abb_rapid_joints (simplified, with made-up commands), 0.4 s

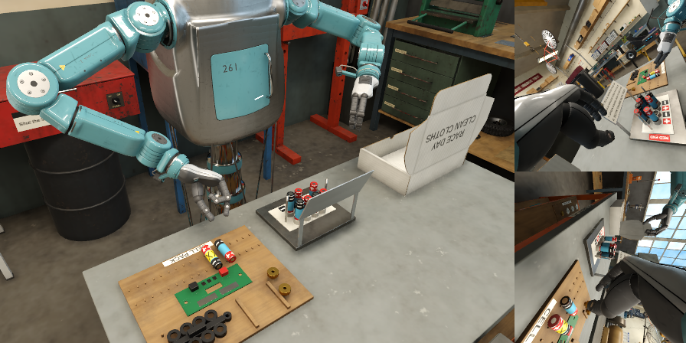R joints 47 77 -101 128 -45 -30 45, 361 -252 948, 74 -15 -66, 23 97 5, 12, tips 15 28 125, 15 66 125, 7 44 74. L joints 36 68 -47 128 69 -33 -1, 415 165 1084, 24 -31 -92, -56 73 -39, 30, tips 15 -24 124, 24 -69 125, 6 -69 125. Torso joints 424. Base. Camera 994 -622 1557, -66 51 -55, 61 79 0
T_ROB_R: MoveAbsJ [47.4,76.7,-101.5,128.4,-45.1,-30.4,44.7], v10, fine, tool0;
T_ROB_R: g_MoveTo 11.9;
T_ROB_R: Set_thumb [14.6,27.9,124.8];
T_ROB_R: Set_index [15.1,65.8,125.5];
T_ROB_R: Set_middle [6.7,43.8,74.5];
T_ROB_L: MoveAbsJ [36.0,67.6,-46.8,127.5,69.5,-32.7,-1.3], v10, fine, tool0;
T_ROB_L: g_MoveTo 30.1;
T_ROB_L: Set_thumb [15.2,-24.0,124.4];
T_ROB_L: Set_index [23.7,-69.2,125.1];
T_ROB_L: Set_middle [6.5,-69.1,124.8];
Set_torso [424.1];
Set_base [0.0,0.0,0.0];

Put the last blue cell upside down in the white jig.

T_ROB_R: MoveAbsJ [48.1,74.3,-104.1,119.5,-56.5,-24.3,42.6], v100, fine, tool0;
T_ROB_R: g_MoveTo 11.8;
T_ROB_R: Set_thumb [14.8,27.9,124.8];
T_ROB_R: Set_index [15.0,65.7,125.5];
T_ROB_R: Set_middle [6.6,43.8,74.7];
T_ROB_L: g_MoveTo 30.0;
T_ROB_L: Set_thumb [15.4,-24.4,123.9];
T_ROB_L: Set_index [23.6,-69.3,125.0];
T_ROB_L: Set_middle [6.5,-69.3,124.9];
Set_base [-0.1,-0.2,0.0];
